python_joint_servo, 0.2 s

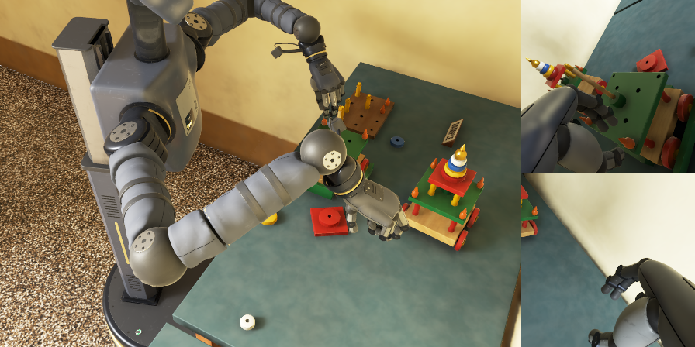R joints 111 66 -84 99 -98 82 -147, 559 -351 328, 0 0 -100, 100 0 0, 48, tips 15 16 124, 23 78 125, 6 79 125, -10 40 66, -21 39 59. L joints 62 71 -57 128 86 -55 -7, 452 185 173, 17 -7 -98, -50 85 -14, 27, tips 15 -26 124, 24 -68 125, 7 -68 125, -10 -41 65, -21 -39 59. Torso joints 643. Base. Camera 447 -990 1101, -10 69 -71, 99 15 0
right.servo_j([1.931, 1.147, -1.472, 1.726, -1.712, 1.429, -2.559])
right.gripper.move(0.048)
right.move_thumb(0.015, 0.016, 0.124)
right.move_index(0.023, 0.078, 0.125)
right.move_middle(0.006, 0.079, 0.125)
right.move_ring(-0.010, 0.040, 0.066)
right.move_little(-0.021, 0.039, 0.059)
left.servo_j([1.089, 1.231, -0.993, 2.229, 1.494, -0.967, -0.117])
left.gripper.move(0.027)
left.move_thumb(0.015, -0.026, 0.124)
left.move_index(0.024, -0.068, 0.125)
left.move_middle(0.007, -0.068, 0.125)
left.move_ring(-0.010, -0.041, 0.065)
left.move_little(-0.021, -0.039, 0.059)
torso.move(0.643)
base.move(0.000, 0.000, 0.000)

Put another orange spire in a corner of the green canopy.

right.servo_j([1.932, 1.144, -1.472, 1.723, -1.712, 1.431, -2.558])
right.move_middle(0.006, 0.078, 0.125)
right.move_ring(-0.010, 0.041, 0.066)
left.servo_j([1.136, 1.239, -0.998, 2.125, 1.604, -0.995, -0.239])
left.gripper.move(0.028)
left.move_little(-0.021, -0.039, 0.060)
